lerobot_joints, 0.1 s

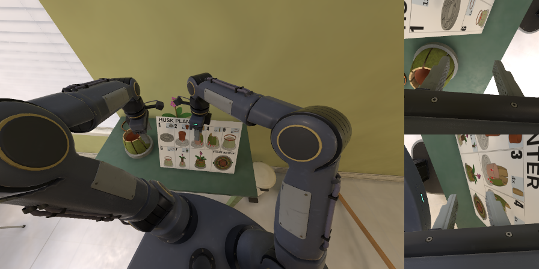R joints -48 50 6 68 -11 82 -40, 372 168 269, -11 1 -99, 99 12 -11, 40. L joints 68 -13 39 113 -10 67 -85, 293 374 270, 0 0 -100, -87 -50 0, 63. Torso joints 531. Base. Camera 41 27 737, 57 21 -80, 35 -94 0
{"right_j1.pos": -47.9, "right_j2.pos": 50.1, "right_j3.pos": 5.8, "right_j4.pos": 67.8, "right_j5.pos": -10.9, "right_j6.pos": 81.9, "right_j7.pos": -39.8, "right_grip.pos": 37, "left_j1.pos": 67.7, "left_j2.pos": -12.8, "left_j3.pos": 39.0, "left_j4.pos": 113.4, "left_j5.pos": -10.5, "left_j6.pos": 66.9, "left_j7.pos": -85.4, "left_grip.pos": 57, "t1.pos": 530.8, "forward.pos": 0.0, "left.pos": 0.0, "turn_left.pos": 0.0}

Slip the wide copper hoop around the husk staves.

{"right_j1.pos": -45.2, "right_j2.pos": 46.0, "right_j3.pos": 5.1, "right_j4.pos": 66.2, "right_j5.pos": -11.7, "right_j6.pos": 85.8, "right_j7.pos": -42.5, "right_grip.pos": 37, "left_j1.pos": 65.0, "left_j2.pos": -9.9, "left_j3.pos": 43.4, "left_j4.pos": 105.5, "left_j5.pos": -11.5, "left_j6.pos": 74.6, "left_j7.pos": -82.6, "left_grip.pos": 38, "t1.pos": 530.6, "forward.pos": 0.1, "left.pos": -0.1, "turn_left.pos": 0.0}
